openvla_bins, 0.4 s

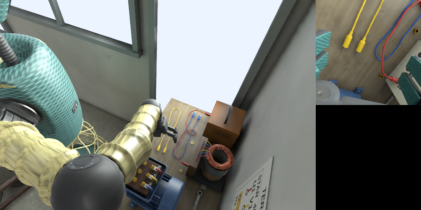R 29 166 945, 25 64 73, 95 -3 -30, 112. Camera 1709, 2 -64 -76

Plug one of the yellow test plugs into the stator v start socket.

121 128 135 122 150 153 254
